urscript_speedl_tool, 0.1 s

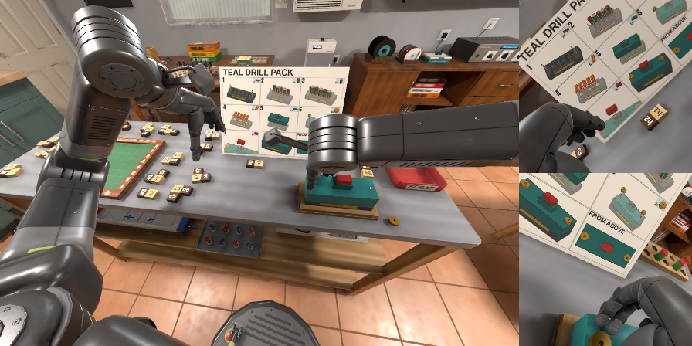R 129 355 302, -1 100 0, 43 0 90, 32, tips 15 23 124, 24 70 125, 6 70 125, -10 40 66, -21 39 59. L -130 246 340, 0 100 -1, -31 -1 -95, 96, tips 15 12 123, 21 -106 124, 4 -106 125, -13 -107 122, -28 -104 102. Base. Head 18 40. Camera 413, -3 73 68, 100 4 0

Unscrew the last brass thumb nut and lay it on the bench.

speedl(in_tool([0.000, 0.000, 0.000, 0.01, -0.03, 1.96]), a=5) # right
rq_move(170) # right
set_thumb([0.000, 0.000, 0.000]) # right
set_index([0.000, 0.000, 0.000]) # right
set_middle([0.000, 0.000, 0.000]) # right
set_ring([0.000, 0.000, 0.000]) # right
set_little([0.000, 0.000, 0.000]) # right
speedl(in_tool([-0.001, -0.004, 0.002, 0.00, 0.00, 0.00]), a=5) # left
rq_move(0) # left
set_thumb([0.000, 0.000, 0.000]) # left
set_index([0.000, 0.000, 0.000]) # left
set_middle([0.000, 0.000, 0.000]) # left
set_ring([0.000, 0.000, 0.000]) # left
set_little([0.000, 0.000, 0.000]) # left
set_base([0.000, 0.000, 0.00])
set_head([0.00, 0.00])
